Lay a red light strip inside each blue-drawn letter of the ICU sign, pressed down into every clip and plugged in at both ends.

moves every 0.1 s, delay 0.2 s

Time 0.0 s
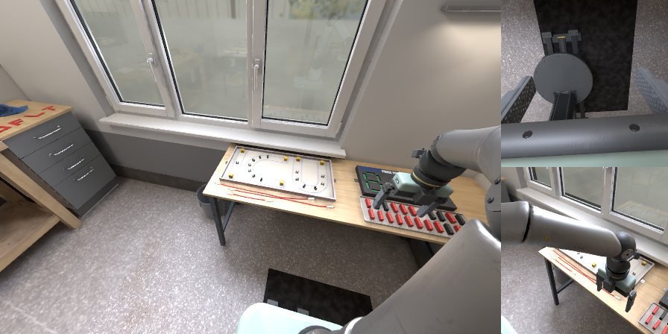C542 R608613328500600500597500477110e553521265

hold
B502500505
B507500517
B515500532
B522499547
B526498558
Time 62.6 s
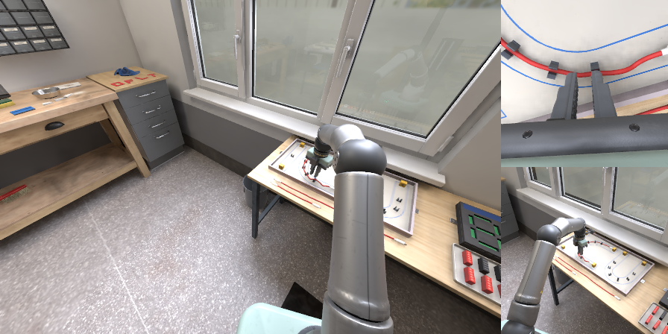C542 R575652405500600500565500424014e556560324

R500515500
R501513501
R502508502
R503503503500500500500
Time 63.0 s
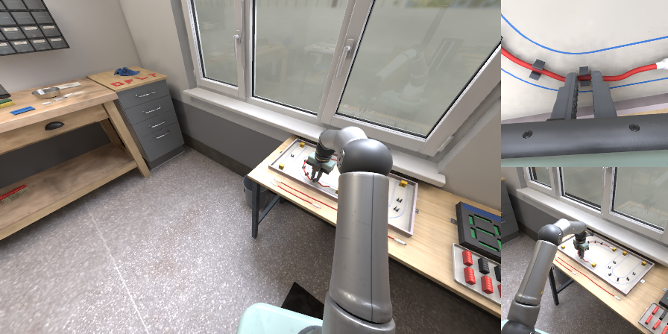C542 R577657403500600500571500430014e558559323

R503502503
hold
hold
R502487502501500500509
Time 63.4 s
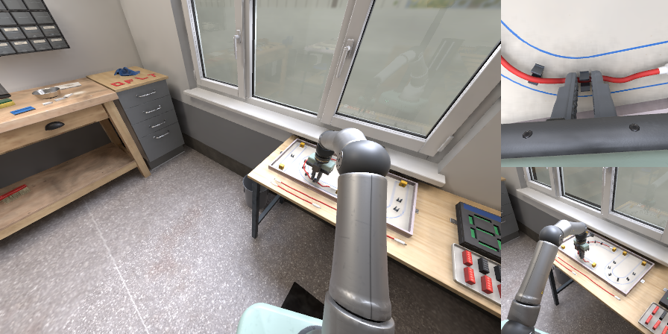C542 R577658404500600499571500430014e558561324

R502476502
R501481500
R500494500
hold
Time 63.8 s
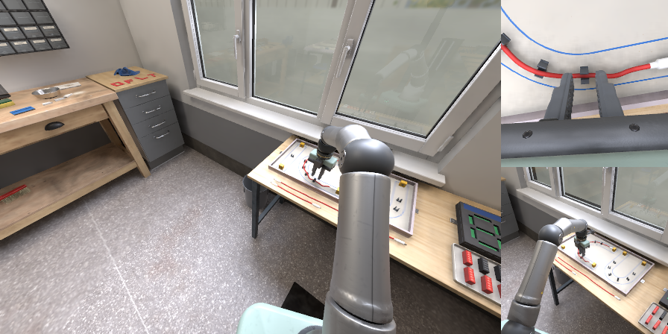C542 R578651404499600500571501430023e558559323

hold
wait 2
R492501510500514500491
R484502521499528499500
R481503524499531499500
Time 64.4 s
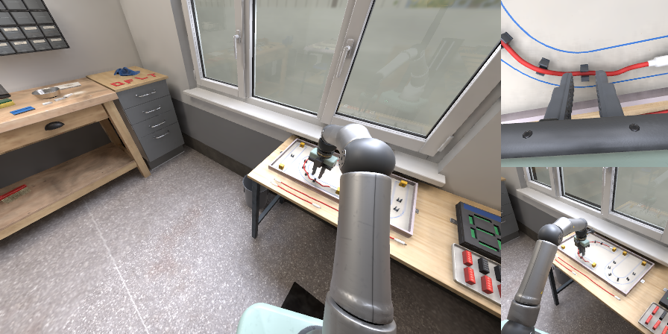C542 R577651405500600500569501428023e558558322

R484503521500528500500
R490507512501518500500
R497513504
R500514500
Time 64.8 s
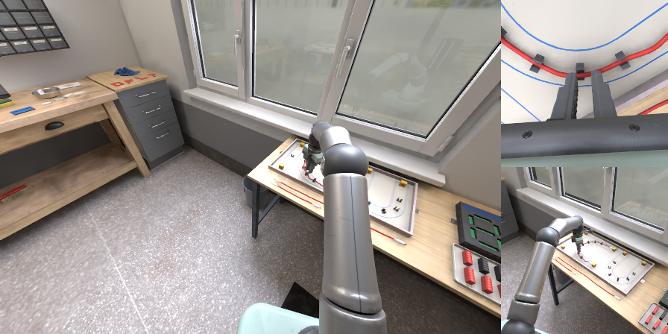C542 R570652414500600500533500405014e552567329

R500513500
R502508501
R504503502
hold
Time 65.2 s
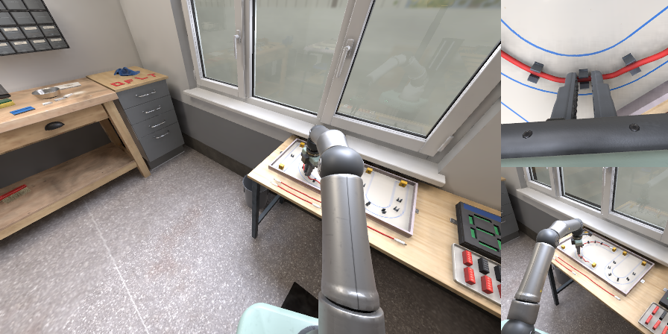C542 R570658414501600500530500405014e551569330

R503502501500500500500
hold
hold
R502487501500500499510
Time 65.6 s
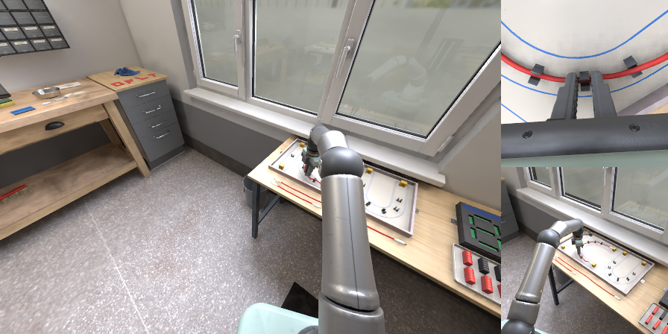C542 R570658415500600500530500405014e552570331

R502476501
R501480500
hold
hold
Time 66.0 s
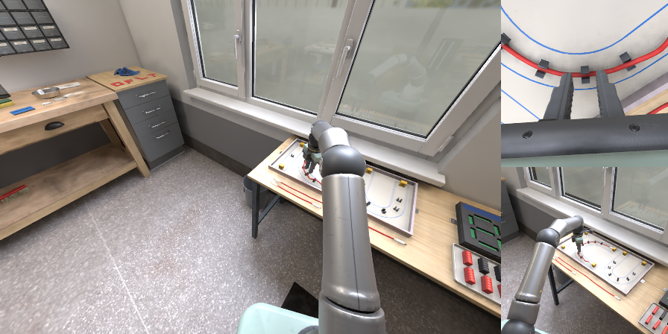C542 R571651415500600500530500405024e552569330

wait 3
R497501513500514500490
R495501526500528501500
R495503528500530500500
R496502525501527500500
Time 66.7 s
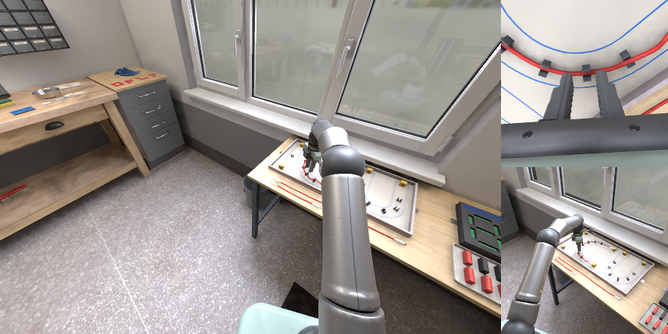C542 R571650417500600500522500402024e551571331

R497507517501518500500
R500513506500507500500
R500514501
R500514500
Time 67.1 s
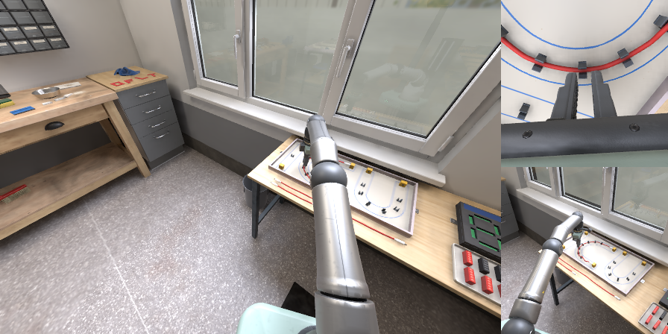C542 R569652427500600500483500401014e552590338

R500510500
R500503500
R500492500
R500481501500501500503
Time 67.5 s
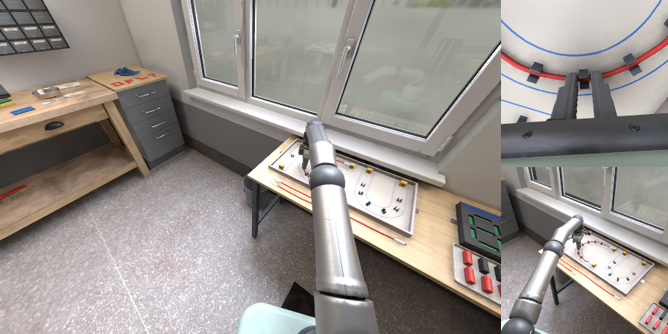C542 R569657427500600500482500402014e552592339

R504481510505512497500
R509491522512527494500
R510496525514531494500
R510497523513528496500
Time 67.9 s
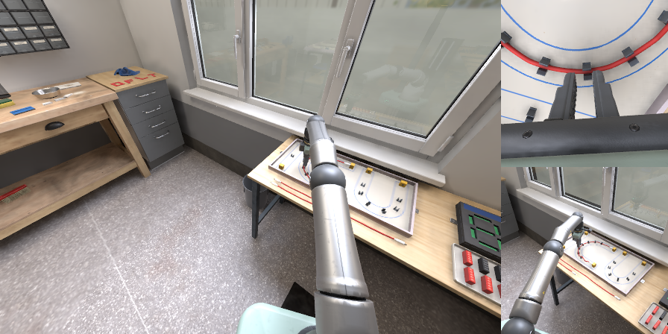C542 R570652429502600503475503403017e552591339

R507504516509518498500
R504511508
R503515503
R502515503
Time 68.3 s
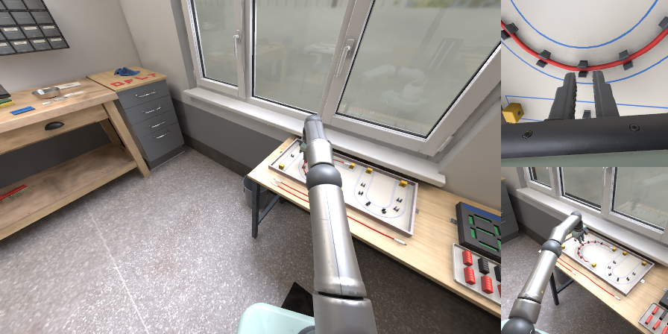C542 R573651438512598518441522423017e550592339

R501510502
hold
hold
hold
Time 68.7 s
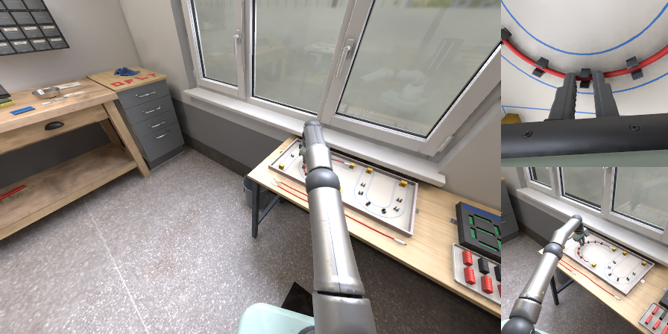C542 R574657440513598518440522423018e551596340

R498489498
R498479497501502501497
R506481503507509508500
R515493511511516517500
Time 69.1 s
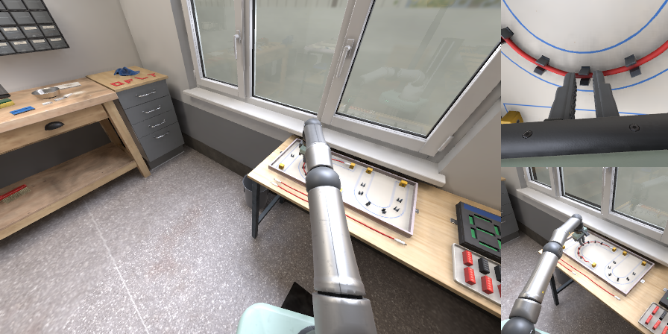C542 R574654439512598518440522423017e550594340

R520497515513520522500
R519498515513520523500
R517497513510517521500
R514499511507513518500
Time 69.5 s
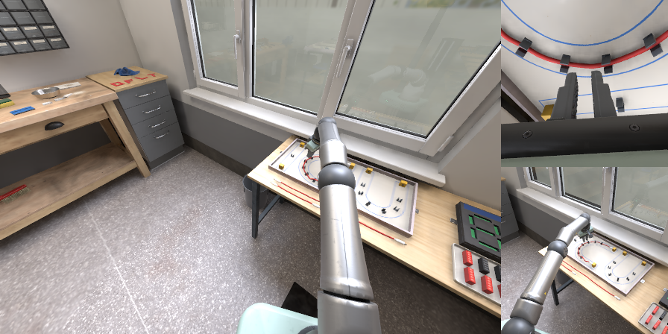C542 R580650444494594533418514444014e558590337

R508508506504507510500
R503516502501502503500
R499519501
R500519500
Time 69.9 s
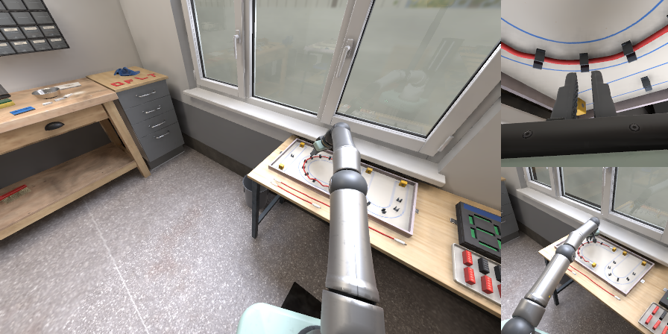C542 R585652447481588543409500459014e567594336

R500510499
R500502500
R500490500
R502479500500502500500
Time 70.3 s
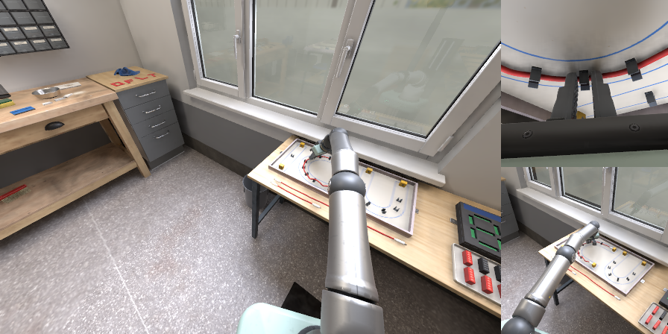C542 R585658447481588543409500459014e567597337

R514480503500515500500
R527490505499529500500
R529495505500531500500
R524496505502526500500
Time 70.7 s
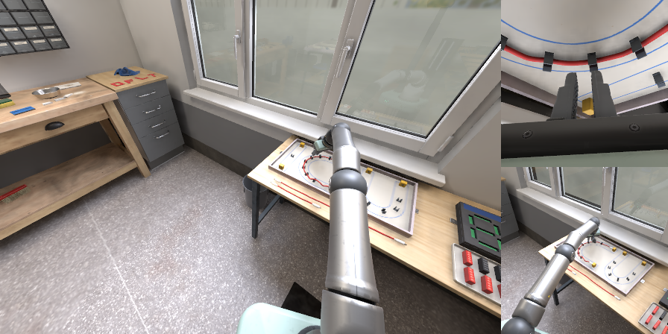C542 R589651448488588545403500474014e567594336

R514506503501516500500
R505516501
R500519500
R499518500499500500500
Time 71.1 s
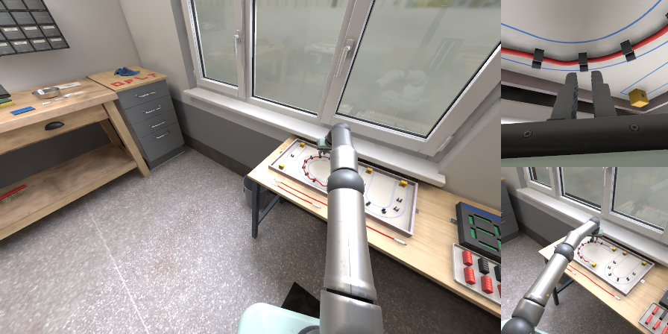C542 R597652450502588548400500506014e566594337

R499511501
hold
hold
hold
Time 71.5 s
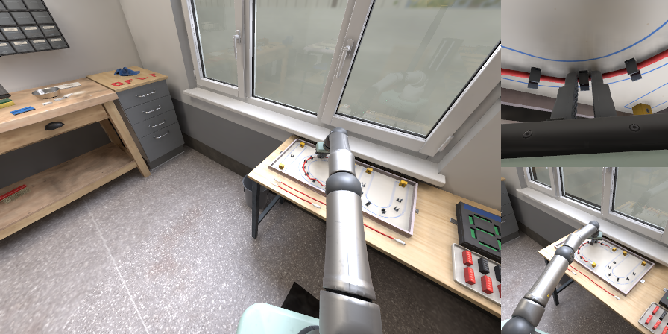C542 R597658450503588547400500506014e566598337

R500490500
R501479500501497498500
R502482499500485491500
R502494499499472484500
R503501499498467480500
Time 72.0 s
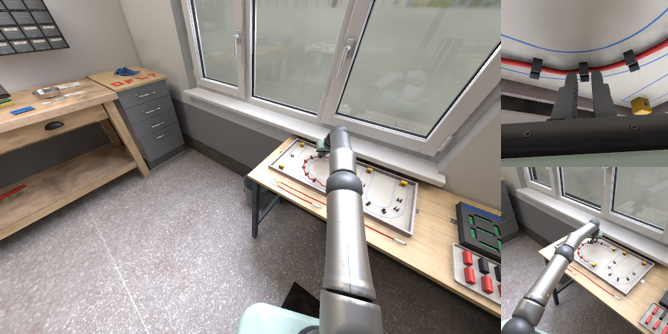C542 R598653450503588548400501504014e565595337

R503499499498465479500
R502499500498465480500
R504499499497465480500
R503499499497465480500
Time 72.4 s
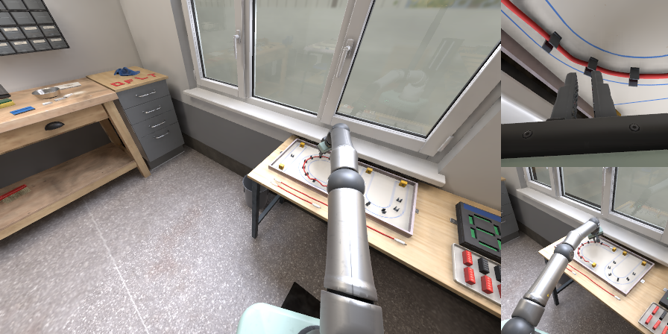C542 R598652449505588547413527458014e566594336

R503499499497465480500
R503499499497465480500
R503499499496465480500
R503500499496465480500
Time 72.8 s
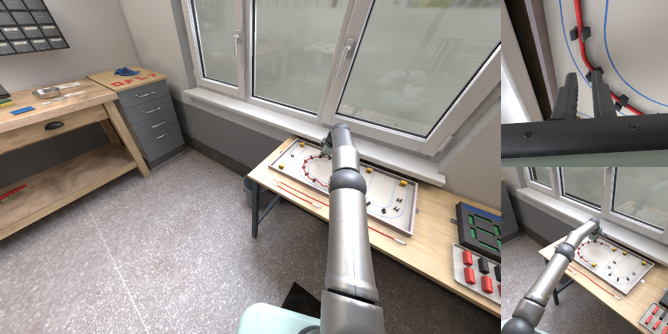C542 R600651449507588547459545421014e567594336

R503500499496465480500
R503499499496465480500
R503499499495465480500
R503499499495465480500
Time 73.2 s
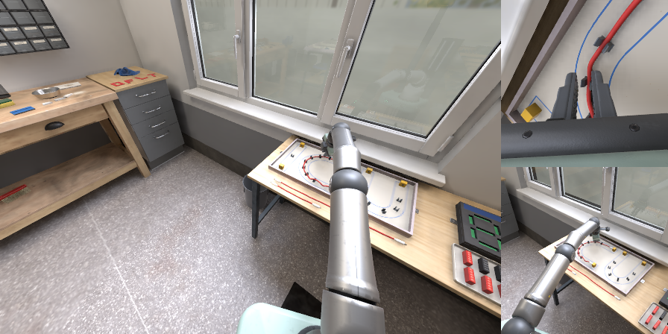C542 R601651449509588546520543412014e567594336

R503500499495465480500
R503500499495465481500
R503500499494465481500
R503499499494465480500
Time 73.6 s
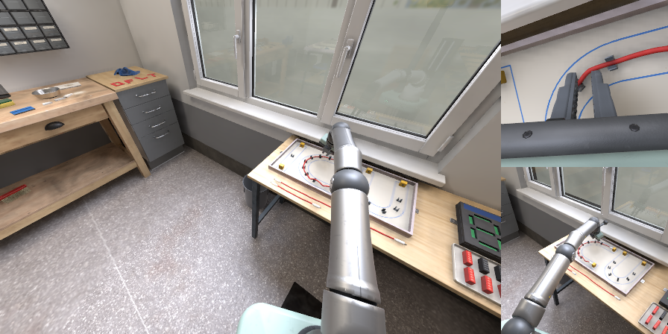C542 R603651448512588545573523436014e568593336

R502499499494465480500
R503499499494465481500
R503500499494465481500
R503500499493465481500
